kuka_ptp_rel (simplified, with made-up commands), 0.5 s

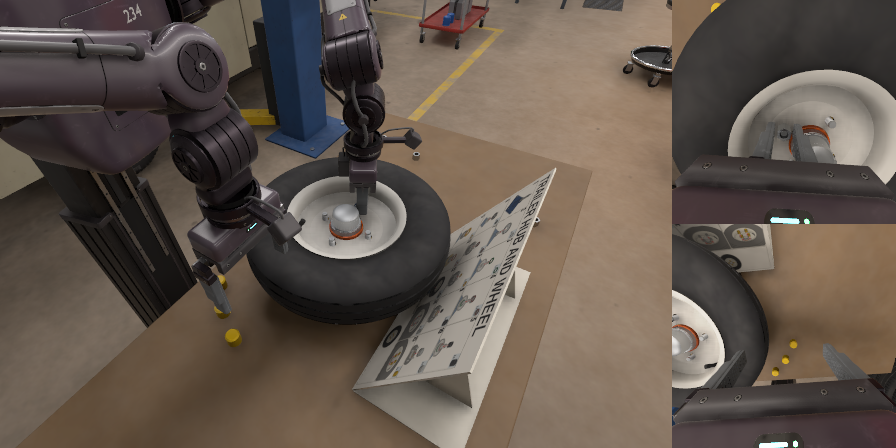R joints 129 44 -125 125 -69 19 0, 396 -179 249, -1 1 -100, -25 -97 -1, 110. L joints 112 22 -127 101 -58 15 2, 475 102 157, 0 -1 -100, 27 -96 1, 25. Torso joints 785. Base. Camera 624 -442 664, -25 66 -71, 95 32 -4

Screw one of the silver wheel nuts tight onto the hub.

L: PTP_REL {A1 -4.40, A2 3.24, A3 6.28, A4 -0.14, A5 -6.01, A6 -3.64, A7 32.66}
